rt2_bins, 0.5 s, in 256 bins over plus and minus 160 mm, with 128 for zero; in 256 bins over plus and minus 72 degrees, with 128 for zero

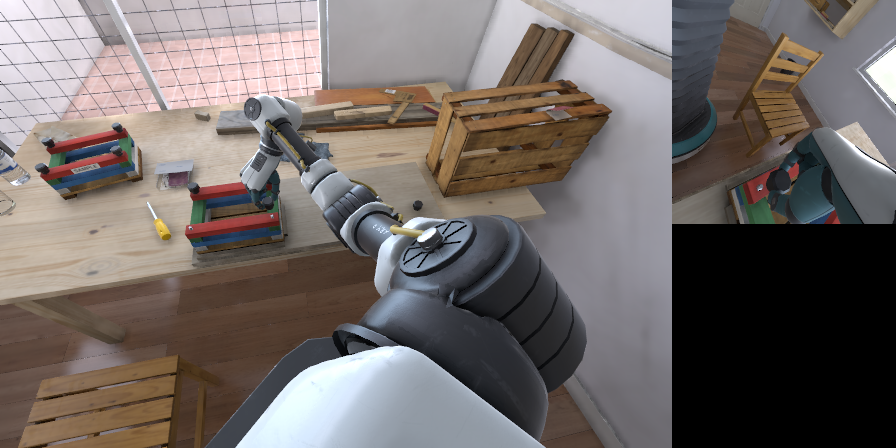R 497 -335 201, 0 0 -100, 4 100 0, 14, tips 15 27 124, 15 66 125, 7 45 63, -10 43 56, -22 42 51. Base. Head -51 54. Camera 39 -61 793, 37 -45 -81, -77 -64 0

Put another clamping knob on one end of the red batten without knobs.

0 128 131 126 128 128 131 255 128 128 128 128 128 128 128 128 128 128 128 128 128 128 128 128 128 128 128 128
